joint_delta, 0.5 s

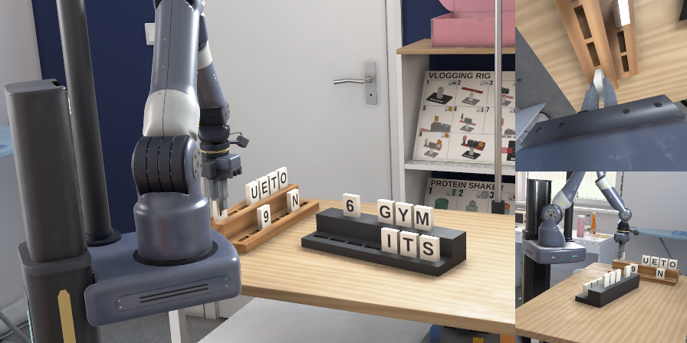R joints -60 38 103 0 40 22, 256 336 903, 0 0 -100, 61 -79 0, 11. Torso joints 544. Base. Camera -296 -1511 1472, 32 91 -25, 93 -35 -7

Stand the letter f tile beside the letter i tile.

R544442505503551529489 B500500500
